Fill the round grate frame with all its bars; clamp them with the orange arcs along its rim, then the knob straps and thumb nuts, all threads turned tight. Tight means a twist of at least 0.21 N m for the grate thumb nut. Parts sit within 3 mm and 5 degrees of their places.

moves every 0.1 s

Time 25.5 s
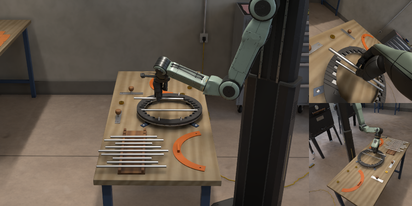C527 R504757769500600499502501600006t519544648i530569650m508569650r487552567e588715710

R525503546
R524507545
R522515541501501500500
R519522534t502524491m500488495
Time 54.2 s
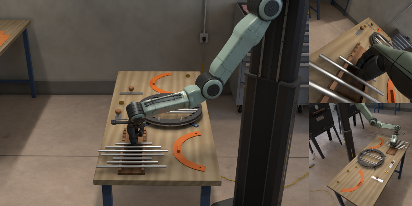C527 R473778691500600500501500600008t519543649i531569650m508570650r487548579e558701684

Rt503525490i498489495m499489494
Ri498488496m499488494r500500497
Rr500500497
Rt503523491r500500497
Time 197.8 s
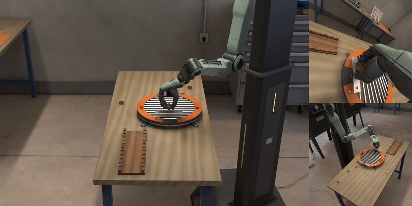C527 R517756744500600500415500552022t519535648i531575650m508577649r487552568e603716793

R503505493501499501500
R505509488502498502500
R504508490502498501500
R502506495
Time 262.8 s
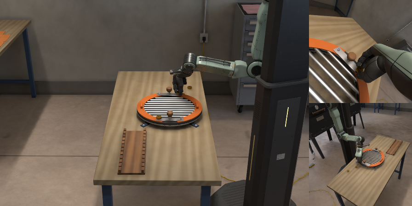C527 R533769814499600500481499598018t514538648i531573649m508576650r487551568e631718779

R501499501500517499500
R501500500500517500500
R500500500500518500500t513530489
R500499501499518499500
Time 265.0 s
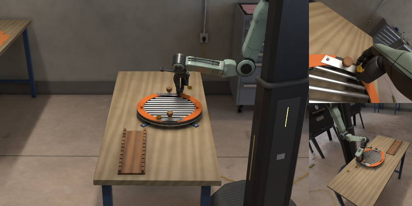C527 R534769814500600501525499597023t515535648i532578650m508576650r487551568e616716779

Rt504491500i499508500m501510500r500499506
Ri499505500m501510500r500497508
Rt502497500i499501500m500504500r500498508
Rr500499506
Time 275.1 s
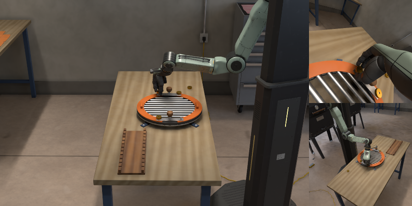C527 R505768815500600500471500596028t519531649i531577650m508579649r487551568e604712781

Rt500499500i500504500r500498504
Rt500501500i499503500m500501500r500497507
R505500500r500497508
R512500499r500499507
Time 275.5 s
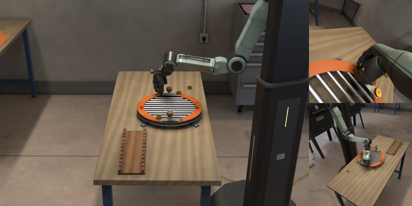C527 R507768815500600500471500596030t519531649i531580650m508580649r487548575e605712781

R514501504r500500505
R507500514
R496500517
R483500511
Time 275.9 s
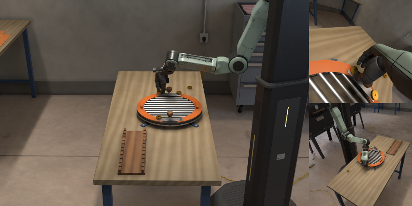C527 R509768820500600500471500596031t519531649i531581650m508580649r487548579e607713782

R476500503t501501500
R472500498
R477499488t514511500
R490499474t516519499
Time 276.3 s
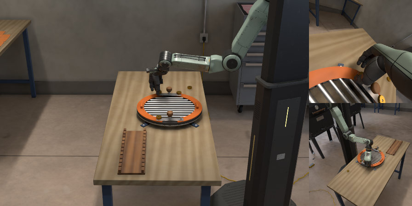C527 R499768816500600500471500596033t520528649i531581650m508580649r487548579e599710782

R508501473t508516498
R523500485t500502500
R530499498t496497501
R533501504
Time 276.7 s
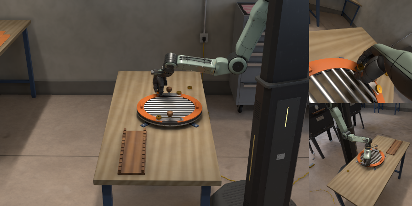C527 R507768812499600500471499596036t521534649i533589651m509587651r487548579e606713780

R523502512t498497500m498488497
R505503523i497488498
R487501524i498490498m500499500
R477500515i500498499m501502501
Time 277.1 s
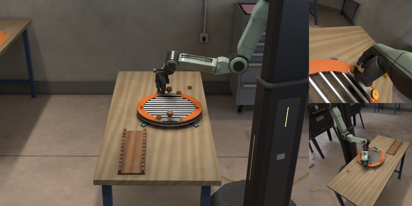C527 R508769820500600500471500596031t517529649i530579649m508579649r487548579e608713782

R474500505i501501500
R473499499t506506500
R478498488t513512500
R490498474t515520499
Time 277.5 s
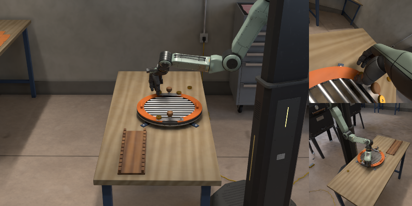C527 R500768818500600500471500596039t517523650i531580650m508581650r487548579e599710782

R508501472t508516498
R523500485t500502500
R530499499500500500500t497497500
R533501505m498491497
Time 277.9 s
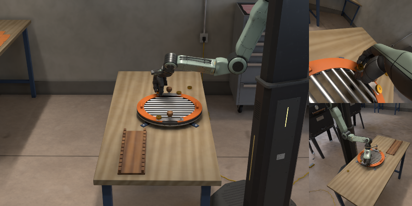C527 R507768812499600500471499596035t521534648i533588651m509587652r487548579e606713780

R523502512t498497500m498488496
R505503523i496488498m499495498
R487501524i497490498m500500501
R477500515i499498500
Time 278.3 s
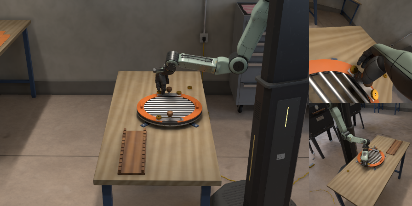C527 R509769819500600500471500596028t520532648i530579649m508579649r487548579e607713782

R474500504i501501501
R473499498
R478498488t513511500
R490498474t516519500
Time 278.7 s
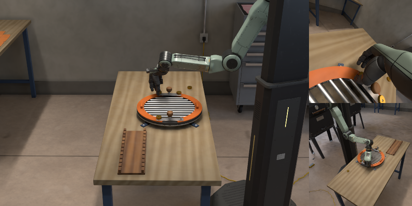C527 R499768816500600500471500596033t519528649i531580650m508580650r487548579e598710782

R508501473t509516499
R523500486t500502500
R530499499t496497500m500499499
R534502504m499491497
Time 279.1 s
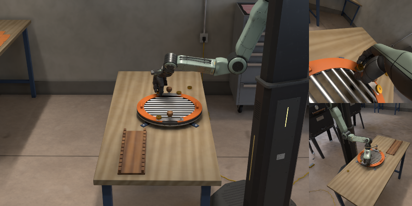C527 R506768812499600500471499596034t522534649i532584651m509590652r487548579e606713780

R523502512m499489496
R505502523t499499500i497488498m500496499
R487501524i498490497m500500501
R477501515i499498499
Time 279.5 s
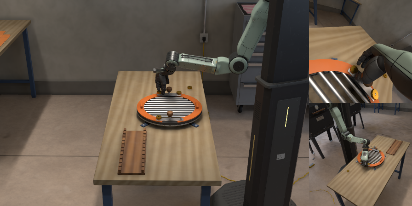C527 R508769820500600500471500596031t517529649i530578649m508580650r487548579e608713782

R474500504i500501500m500501500
R473499499t506505500
R478498488t514511500i500502501
R490498474t516519499
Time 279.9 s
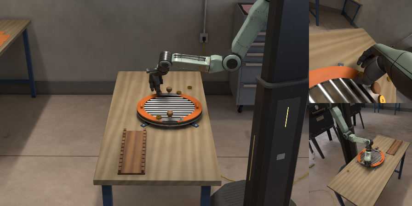C527 R500769816500600500471500596034t519528649i530581650m508580650r487548579e598710782

R507501473t509516497
R523500485t500502500
R530499498t497497501m500499500
R534501504t496496501m499491498
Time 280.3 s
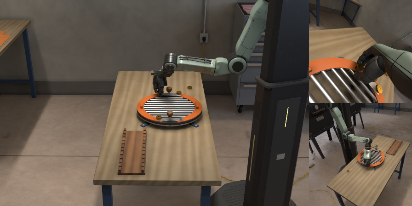C527 R507768812499600500471499596036t521533649i533589651m508587651r487548579e606713780

R523502512i499495499m499488497
R505503523t499499500i498487498
R487501524i499489498m501500500
R477500515i500498500m500502501
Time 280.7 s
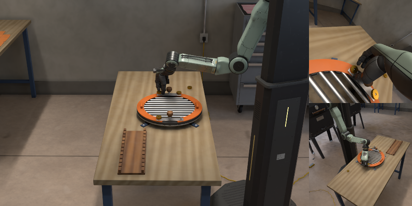C527 R508769820500600500471500596030t517529649i531578650m508579649r487548579e608713782

R474500505i500501500
R473499499i500503500m500501500
R478499488t514511500
R489499474t517519499
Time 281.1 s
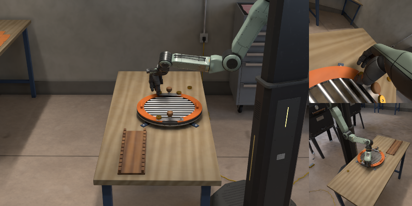C527 R500769816500600500471500596034t519528649i531581650m508581650r487548579e598710782

R507501472t509517498
R523500485t500502499
R531499498t496497500
R533500505t496495501m498490498
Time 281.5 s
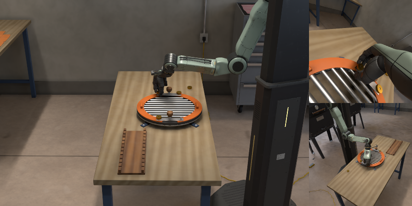C527 R508768812499600500471499596036t521534648i533589651m509587651r487548579e606713780

R522502512m499487497
R505502523i497487499m500495499
R487500524i498489499m500501500
R477500515i500497500
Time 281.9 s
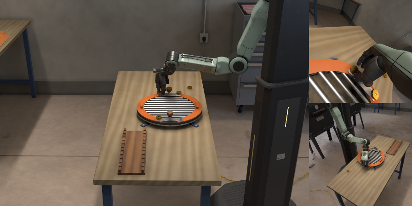C527 R508769820500600500471500596031t517529649i530578650m508579650r487548579e608713782

R474500505i501501500
R474500499i501503500
R478499488t514512500
R489499474t516519499
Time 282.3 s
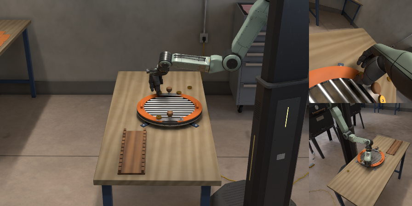C527 R499769816500600500471500596034t519528649i531581650m508581650r487548579e598710782

R507501472t509517497
R523500485t500502499
R531499498t496497500
R533501505t496495501m499490497
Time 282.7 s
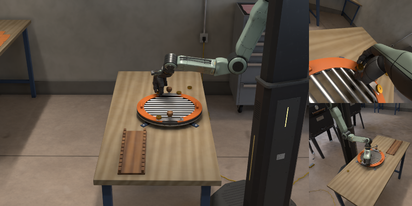C527 R508769812499600500471499596035t521534648i533589651m508587651r487548579e606713780

R522501512m499488497
R505502523i497488499m500495499
R493500523i498489498m500501500
R494500513i499497499
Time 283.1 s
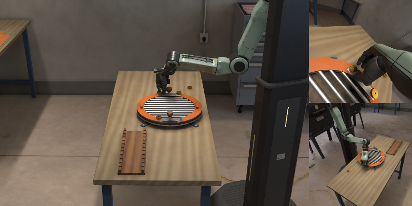C527 R510769820500600500471500596028t520532648i530578649m508580649r487548579e609714782

R498500504i500501500
hold
Rt500501500
hold
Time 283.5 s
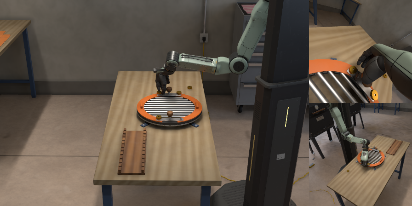C527 R510769820500600500471500596030t520532648i531580650m508581649r487548579e608713782

hold
R489500501
R478500502
R473500500
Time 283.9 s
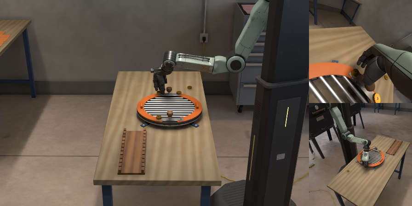C527 R505769821501600500471500596037t508525648i531580650m508581649r487548579e604712783

R473500494t510506500
R481499480t516512500
R495498470t517519499
R516500475t506509499
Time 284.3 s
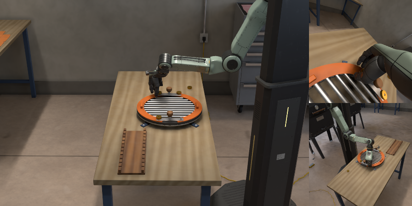C527 R500769811500600500471500596029t523534648i531580650m508584650r487548579e599710780

R529499488t499500500
R533500498t496497501
R529502505m499484497
R515503519t498498500i497489498m500484496
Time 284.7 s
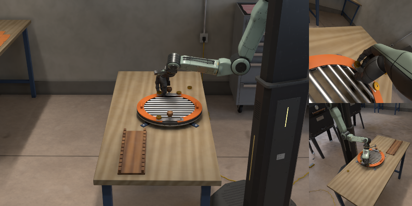C527 R511769813499600500471500596035t520532649i533592651m508580650r487548579e610714780

R497502529i496483498m500495499
R482500524i498488498m500501501
R475500511i500499500m500503501
R473500502i501503501
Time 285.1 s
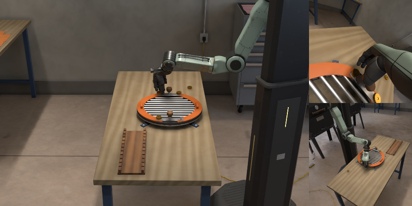C527 R506769820501600500471501596034t511525648i530577649m508579650r487548579e604712783

R474499495t510508500
R483499480t516513500i500502500m500501500
R496498470t518520499
R516501475t506509499
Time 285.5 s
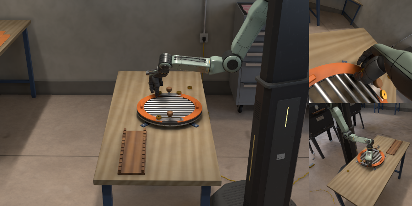C527 R501769811500600500471500596028t523534648i531581650m508583650r487548579e599710780

R528499488t499500500
R534501499t496497501m499494499
R531502506m498484496
R518503521t498498500i497494499m499480495
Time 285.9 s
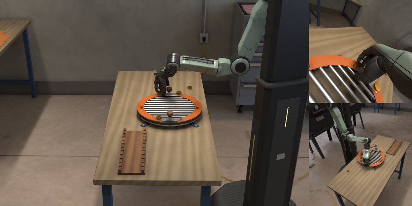C527 R510769813499600500470499595036t520532649i534593651m508582650r487548579e610714780

R501503531i495485498
R484500524i497489498m500500501
R475500511i499498500m500504502
R473500501i500502500
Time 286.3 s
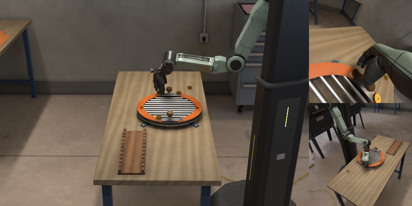C527 R505769820501600500471501596036t507524648i530578650m508579650r487548579e604712783

R474499494t510507500m500502500
R483498480t516512501
R494498469t519518500
R514501475t508510499
